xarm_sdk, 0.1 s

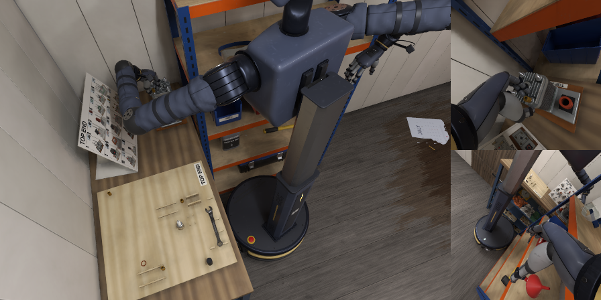R 16 -465 242, 0 0 -100, 13 99 0, 96, tips 15 -12 123, 21 106 124, 4 106 125, -13 107 122, -28 104 102. L 579 289 190, -1 2 -100, -51 86 2, 30, tips 15 -24 124, 23 -68 126, 6 -68 125, -10 -42 61, -21 -40 55. Base. Camera -428 561 1135, 46 -30 -83, -59 -81 -4
right.set_servo_cartesian([16.3, -464.9, 242.2, 179.9, -0.1, 172.4])
right.set_gripper_position(850)
right.move_thumb(15.0, -12.0, 123.1)
right.move_index(21.1, 105.7, 124.2)
right.move_middle(4.0, 106.2, 125.3)
right.move_ring(-12.5, 106.7, 121.6)
right.move_little(-28.1, 104.4, 102.2)
left.set_servo_cartesian([578.6, 289.4, 190.0, 178.8, -0.1, -149.3])
left.set_gripper_position(264)
left.move_thumb(15.1, -23.6, 124.1)
left.move_index(23.4, -68.5, 125.5)
left.move_middle(5.8, -68.4, 125.0)
left.move_ring(-10.0, -41.5, 60.5)
left.move_little(-21.5, -40.0, 54.8)
base.move(0.0, 0.0, 0.0)

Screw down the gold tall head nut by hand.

right.set_servo_cartesian([17.0, -466.0, 241.7, 179.8, -0.1, 172.4])
right.move_thumb(14.9, -11.9, 123.1)
right.move_index(21.1, 105.6, 124.3)
right.move_middle(3.9, 106.2, 125.3)
right.move_ring(-12.6, 106.7, 121.6)
left.set_servo_cartesian([579.4, 287.2, 190.4, 179.3, 0.5, -127.1])
left.move_thumb(15.1, -24.2, 124.1)
left.move_index(23.4, -68.8, 125.5)
left.move_middle(5.8, -68.2, 124.9)
left.move_ring(-10.0, -39.5, 64.4)
left.move_little(-20.7, -38.2, 57.0)
